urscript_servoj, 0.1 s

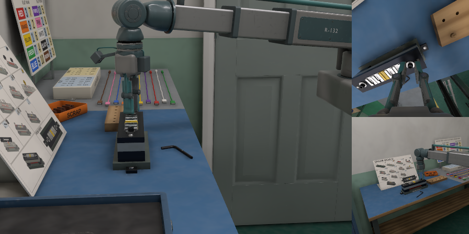R joints -17 95 143 143 0 -96 -138, 759 222 943, 0 0 -100, -41 -91 0, 19. Torso joints 609. Base. Camera 743 1370 1217, -8 -96 -25, -100 8 0
servoj([-0.3026, 1.6667, 0.143, 0.143, 0.0034, -1.6671, -2.4120])
rq_move(205)
set_torso([0.609])
set_base([0.000, 0.000, 0.0000])

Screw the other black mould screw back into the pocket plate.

servoj([-0.3028, 1.6667, 0.143, 0.143, 0.0029, -1.6678, -2.4431])
rq_move(255)
set_base([0.000, 0.000, -0.0002])
